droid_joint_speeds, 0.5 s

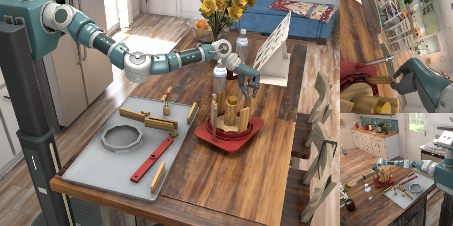R joints -35 65 55 61 33 -58 9, 205 -872 183, -32 -29 -90, 55 -83 7, 4, tips 15 33 125, 16 59 126, 7 45 62, -10 43 56, -22 42 51. Torso joints 885. Base. Camera -1012 -1026 904, 77 32 -56, 37 -93 -2

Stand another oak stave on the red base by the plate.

[-0.29, -0.41, 0.89, 0.71, 0.00, -0.67, -0.12, 0.88, -0.001, -0.009, 0.000, 0.000, 0.009, 0.000, 0.000, -0.005, 0.020, 0.001, -0.005, 0.013, 0.001, -0.005, 0.013, -0.002, 0.000, 0.000, 0.000]
